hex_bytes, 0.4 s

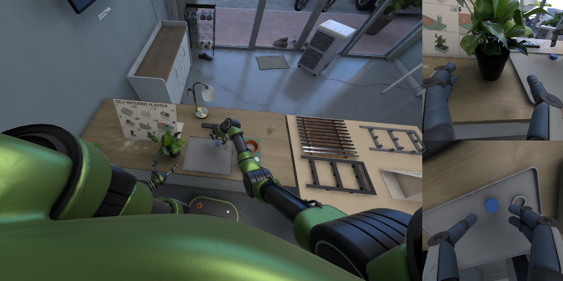R 52 879 469, 0 100 0, 92 0 -39, 55, tips 0 -37 145, 12 35 146, -12 36 146. L -291 876 299, 19 26 95, 98 0 -19, 125, tips 0 71 146, 12 -70 147, -12 -70 146. Base. Head 11 62. Camera 955, 0 88 47, 100 0 0

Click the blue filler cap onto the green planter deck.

8028058178008008008F6800800800800800800800800800800800800800800800038800800800800800800800800800800800800800800
